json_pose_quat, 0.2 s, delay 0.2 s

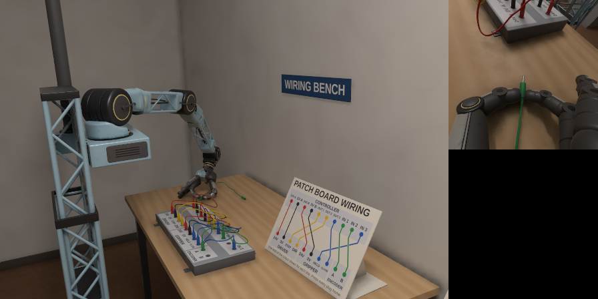R 532 393 12, -50 -54 -67, -81 56 15, 5, tips 0 -16 157, 30 108 170, 0 12 158, -30 116 164. Base. Camera -149 -1488 765, 39 89 -24, 91 -41 -5
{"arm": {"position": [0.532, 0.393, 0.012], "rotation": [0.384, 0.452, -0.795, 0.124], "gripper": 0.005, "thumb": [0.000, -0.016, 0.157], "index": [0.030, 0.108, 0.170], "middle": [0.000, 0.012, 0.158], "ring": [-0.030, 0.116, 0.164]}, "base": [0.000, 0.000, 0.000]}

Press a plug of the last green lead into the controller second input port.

{"arm": {"position": [0.532, 0.393, 0.047], "rotation": [0.384, 0.451, -0.795, 0.128], "gripper": 0.000, "thumb": [0.000, -0.007, 0.152], "index": [0.030, 0.104, 0.172], "middle": [0.000, -0.001, 0.152], "ring": [-0.030, 0.103, 0.172]}}
